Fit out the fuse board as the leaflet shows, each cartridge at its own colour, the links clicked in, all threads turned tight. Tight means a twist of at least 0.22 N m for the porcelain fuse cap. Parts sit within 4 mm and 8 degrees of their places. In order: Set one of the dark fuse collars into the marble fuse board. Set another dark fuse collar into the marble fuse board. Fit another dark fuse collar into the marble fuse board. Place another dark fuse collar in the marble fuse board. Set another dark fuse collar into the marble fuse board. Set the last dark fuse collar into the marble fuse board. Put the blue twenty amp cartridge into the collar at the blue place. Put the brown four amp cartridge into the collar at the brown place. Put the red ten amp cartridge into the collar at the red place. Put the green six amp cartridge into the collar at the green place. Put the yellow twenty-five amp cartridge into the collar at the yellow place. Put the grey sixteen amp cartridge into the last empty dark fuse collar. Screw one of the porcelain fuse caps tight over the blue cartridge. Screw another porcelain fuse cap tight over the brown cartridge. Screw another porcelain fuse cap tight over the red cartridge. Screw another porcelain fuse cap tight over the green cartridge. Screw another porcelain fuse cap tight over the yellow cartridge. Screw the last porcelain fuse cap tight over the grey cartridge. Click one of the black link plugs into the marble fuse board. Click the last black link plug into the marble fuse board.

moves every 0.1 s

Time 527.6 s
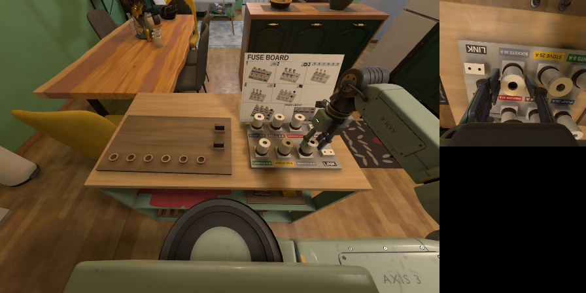C553 R587609336500600500400500494050e589559247 E501553

R500500500500441500500
R500500500500441500500
R500500500500440500500e500499499
R500500500500441500500e499493498
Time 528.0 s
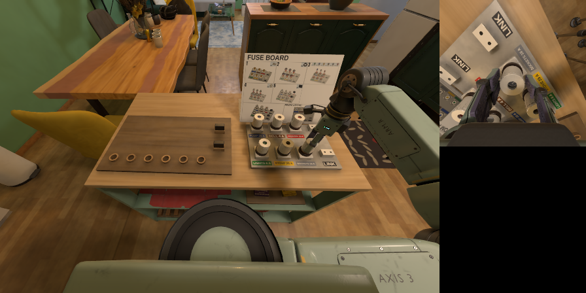C553 R587609336500600500438500422050e590563247 E501553

R500500500500441500500
R500500501500440500500
R500500501500440500500
R500500500500441500500
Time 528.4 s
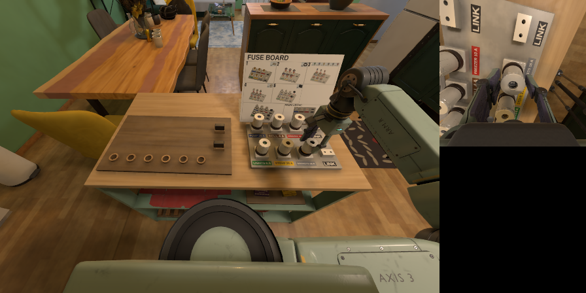C553 R587609337500600500517500401050e590563247 E501553

R500500500500444500500e499492498
R500500500500465500500
hold
R500500500500498500500
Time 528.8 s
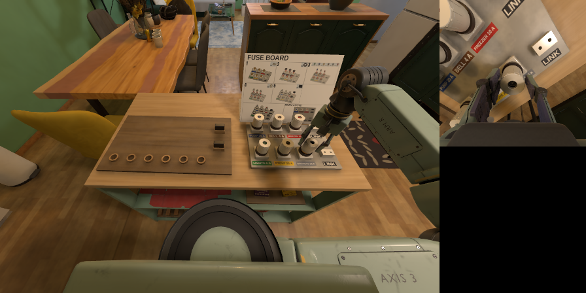C553 R587609336500600500572500431050e589561247 E501553

hold
R500500500500501500487
R500500500500506500500
R500500500500514500500
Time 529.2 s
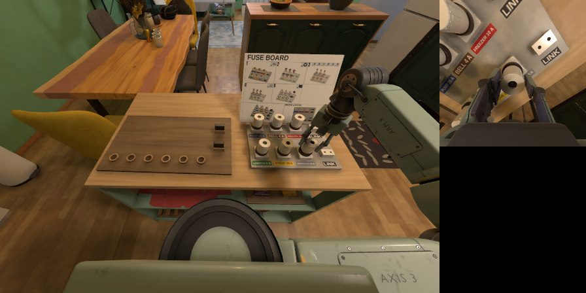C553 R587609336500600500568500427042e589561247 E501553

R500500500500532500500e498490499
R500500500500549500500
R500500500500559500500
R500500500500561500494
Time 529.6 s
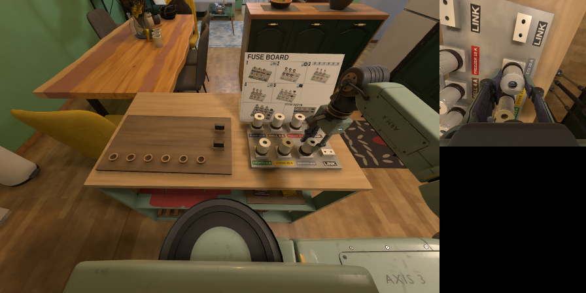C553 R587608336500600500507500400041e589556247 E501553

R500500500500561500500
R500500500500561500500
R500500500500561500500
R500500500500560500500
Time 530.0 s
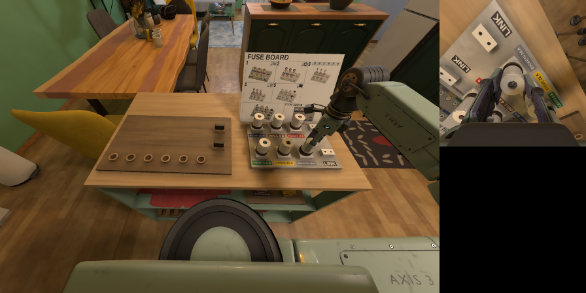C553 R587608337500600500428500431041e587551246 E501553

R500500500500561500500
R500500500500561500500
R500500500500561500500
R500500500500562500500
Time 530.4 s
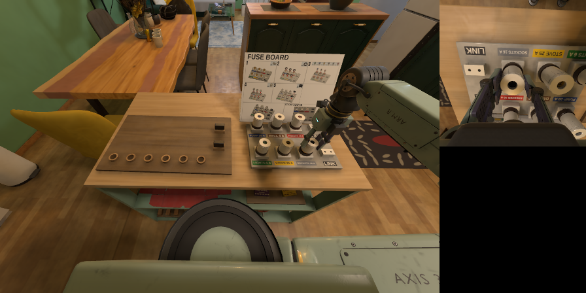C553 R587608337500600500400500499041e586546246 E501553

R500500500500561500500e498493501
R500500500500561500500e501502500
R500500500500560501500
R500500500500561501500e501503500
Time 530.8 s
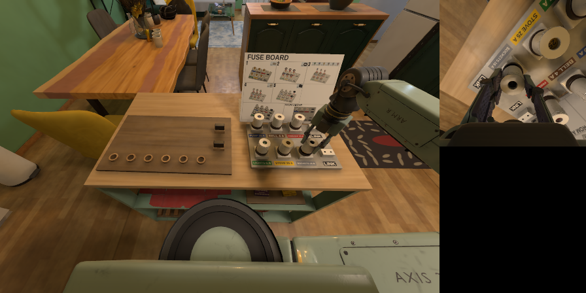C553 R587609337500600500443500582041e585544246 E501553

R500500499500561500500e501503500
R500500499500561500500e500500500
R500500499500561500500e501502499
R500500500500561500500
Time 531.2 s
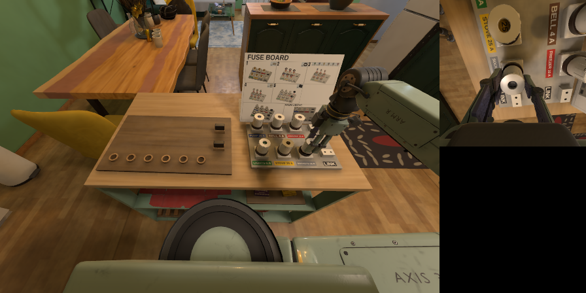C553 R587609337500600500526500596041e585545246 E501553

R500500500500561500500e500500500
R500500500500556500500e501504499
R500500500500536500500
hold
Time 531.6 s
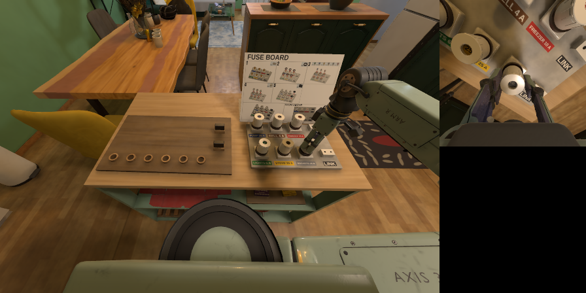C553 R587609337500600500579500561041e585545246 E501553

R500500500500503500500
hold
hold
R499500500500494500510
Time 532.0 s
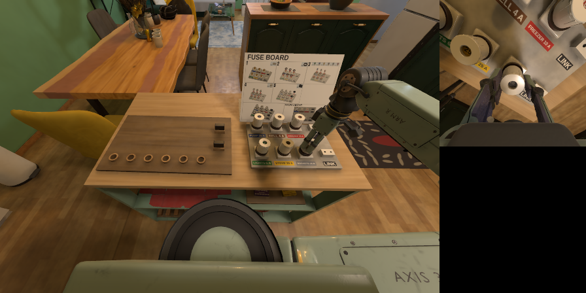C553 R587609337500600500579500561041e585545246 E501553

R499500500500486500509
R500500500500468500500
R500500500500450500500
R500501500500441500500
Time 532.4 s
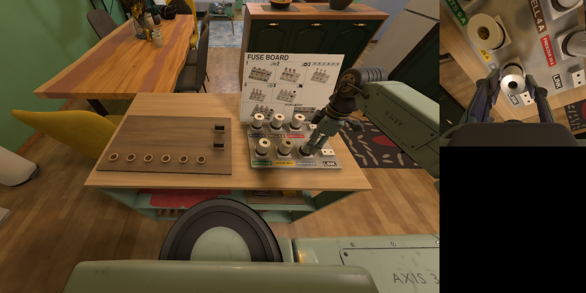C553 R587609337500600500538500593050e586547246 E501553

R500500500500440500500
R500500500500439500500
R500500500500439500500e504516500
R500500500500440500500
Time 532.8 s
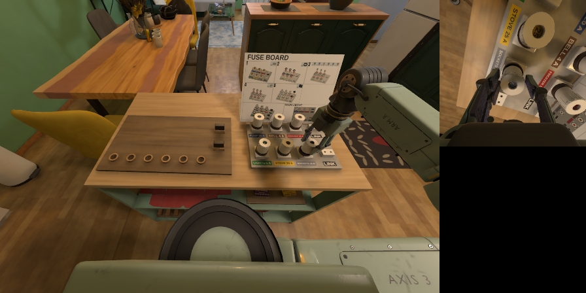C553 R587609337500600500463500593050e588553246 E501553

R500500500500440500500
R500500500500440500500
R500501500500439500500
R500500500500439500500
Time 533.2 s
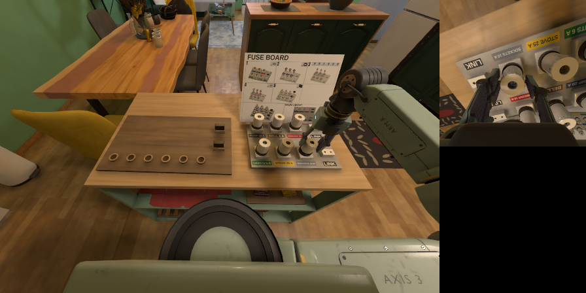C553 R587609337500600500402500522050e589558247 E501553

R500500500500439500500
R500500500500440500500
R500500500500440500500
R500500500500440500500
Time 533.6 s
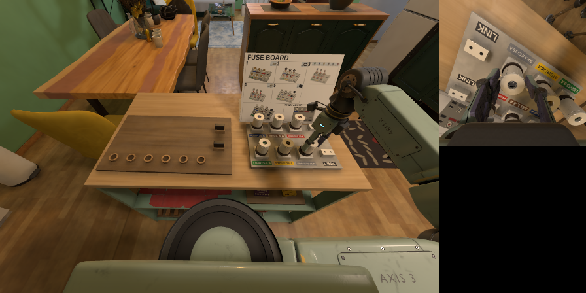C553 R587609337500600500420500440050e589562247 E501553

R500500500500439500500
R500500500500440499500e499493499
R500500500500439499500
R500500499500439500500
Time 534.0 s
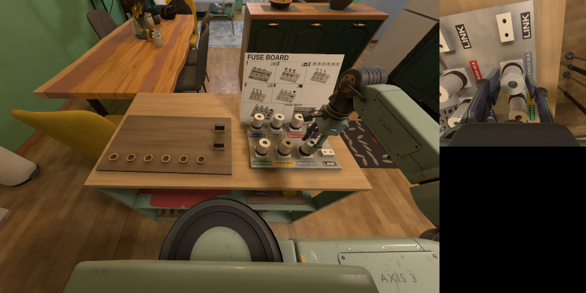C553 R587609337500600500494500400050e589561247 E501553

R500500500500438501500
R501500500500440500500
R500500500500444499500e499493499
R500500500500463500500e498486498
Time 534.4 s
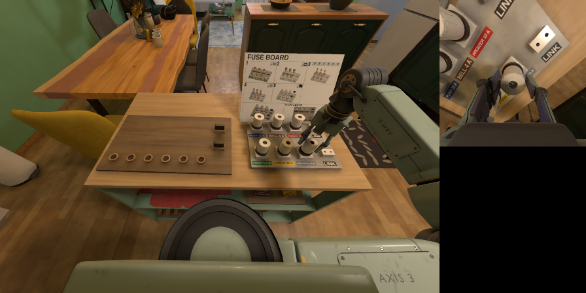C553 R587609337500600500569500427050e589562247 E501553

R500500500500485500500
hold
hold
R500500500500506500486
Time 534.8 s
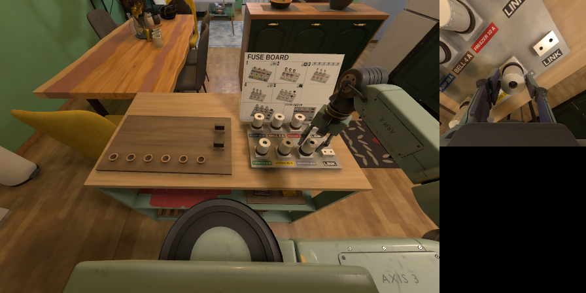C553 R587609337500600500572500431050e589560247 E501553

R500500500500514500500
R500500500500532500500
R500500500500550500500
R500500500500559500500
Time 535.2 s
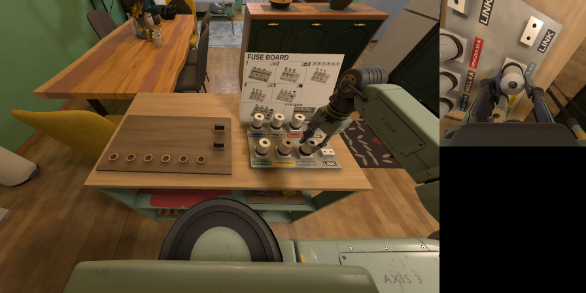C553 R587609337500600500538500407042e589558247 E501553

R500500500500561500500
R500500500500561500494
R500500500500562500500
R500500500500561500500
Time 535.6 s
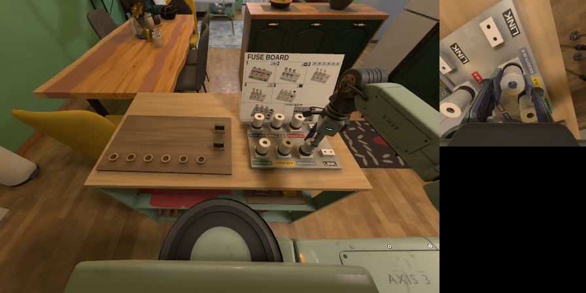C553 R587609337500600500444500417041e588553246 E501553

R500500500500560500500
R500500500500561500500
R500500500500560500500
R500500500500561500500
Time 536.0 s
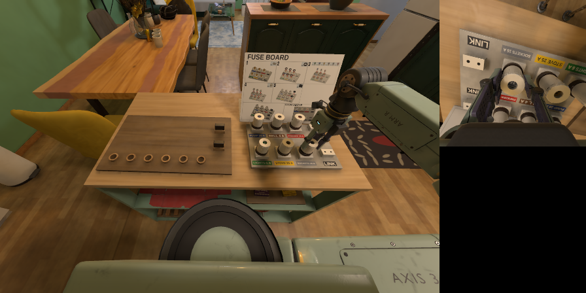C553 R587609337500600500403500478041e586548246 E501553

R500500500500561500500
R500500500500562500500e498492499
R500500500500560500500e501502499
R500500500500561500500
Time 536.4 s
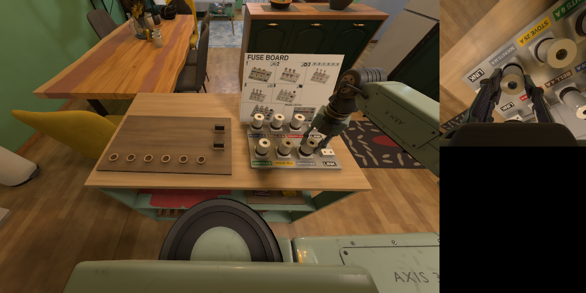C553 R587610337500600500427500568041e586545246 E501553

R500500500500561500500e499498499
R500500500500560500500e500501499
R500500500500560500500
R500500500500561500500e501503499
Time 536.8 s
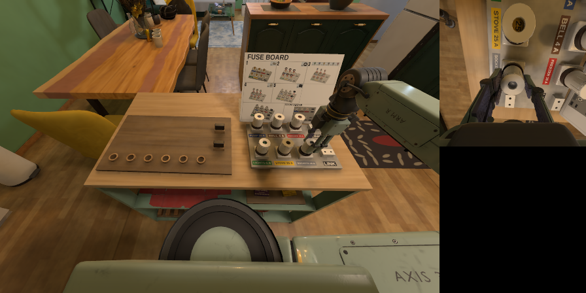C553 R587609337500600500504500600041e585544246 E501553

R500500500500561500500
R500500500500561500500e498494499
R500500500500557500500
R500500500500538500500
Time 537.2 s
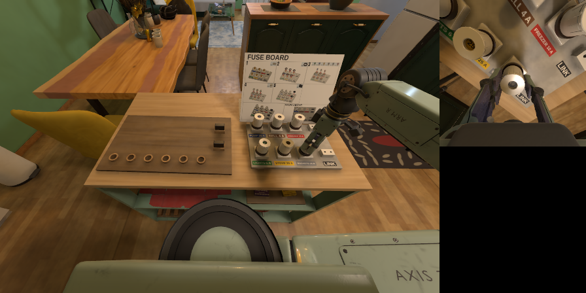C553 R587610337500600500576500565041e584542247 E501553

hold
hold
hold
R500500500500494500510
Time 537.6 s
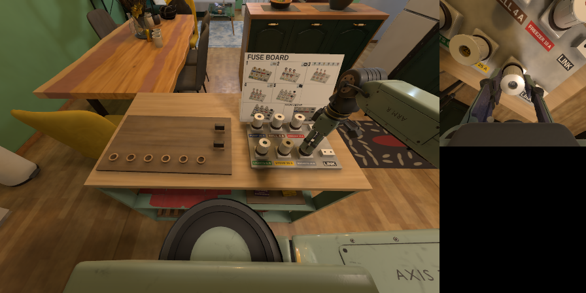C553 R587610337500600500579500561041e584541247 E501553

R500500500500486500509
R500500500500468500500
R500500500500451500500
R500500500500442500500
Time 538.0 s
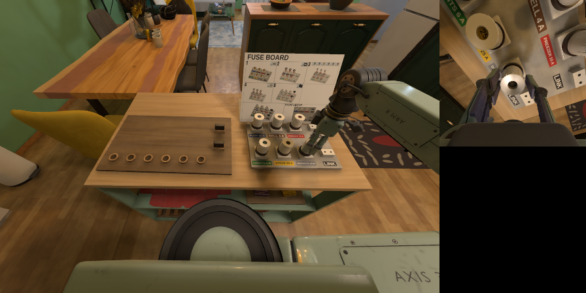C553 R587610337500600500548500588050e585544246 E501553

R500500500500439500500
R499500500500440500500e505517499
R500500500500438500500
R500500500500438500500
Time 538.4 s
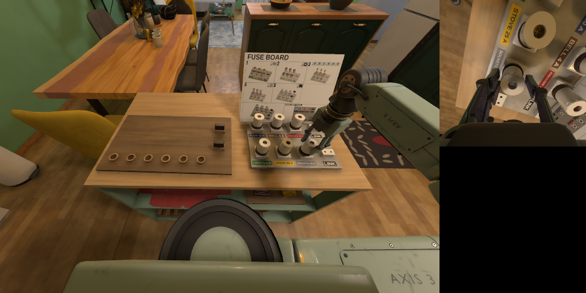C553 R587609337500600500454500589050e587550246 E501553

R500500500500440500500
R499500500500439500500
R500500500500439500500
R500500500500439500500
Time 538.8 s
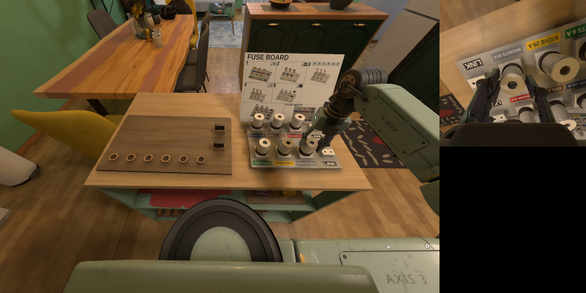C553 R587609337500600500405500532050e588555246 E501553

R500500500500440500500
R500501500500439500500
R500500500500439500500
R500500500500440500500
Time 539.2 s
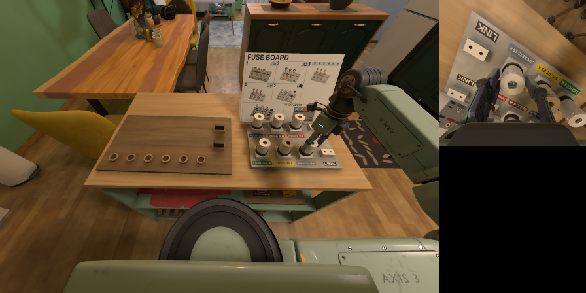C553 R587609337500600500420500440050e589559247 E501553

R500500500500440500500
R500500500500439500500
R500500500500439500500
R500500500500440500500e500501500
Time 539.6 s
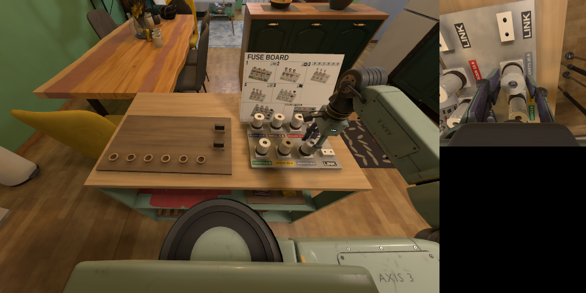C553 R587609337500600500494500400050e590563247 E501553

R500500500500439500500e499493499
R500500500500440500500
R500500500500443500500
R500501500500463500500
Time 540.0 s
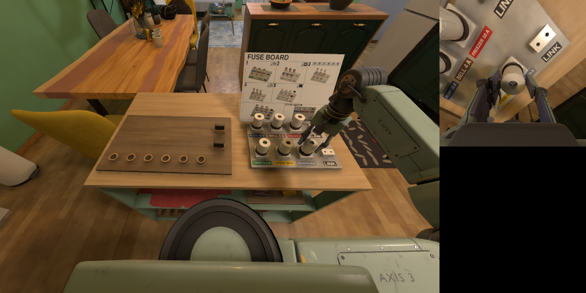C553 R587609337500600500569500427050e589562247 E501553

R500500500500485500500
hold
hold
R500500500500506500486
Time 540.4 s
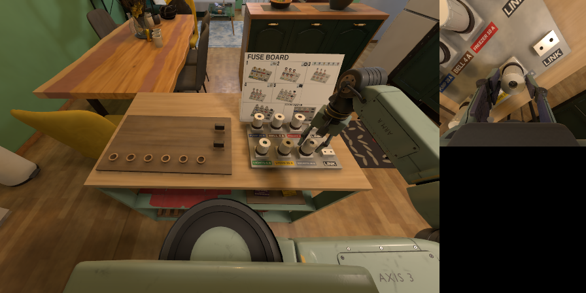C553 R587609337500600500572500431050e590563247 E501553

R500500500500514500500
R500500500500533500500
R500500500500551500500
R500500500500561500500
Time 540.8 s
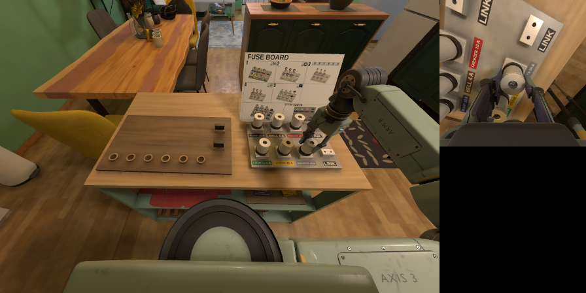C553 R587609337500600500527500404042e589561247 E501553

R500500500500561500500
R500500500500563500494
R500500500500563500500
R500500500500562500500
